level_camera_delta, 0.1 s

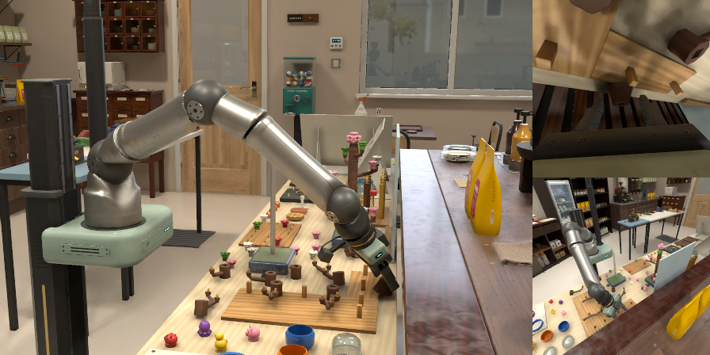R 268 486 1300, 49 82 30, -36 -13 93, 60. Camera 526, 0 19 98, 100 0 0

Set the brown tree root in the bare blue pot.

R503513503500500500500
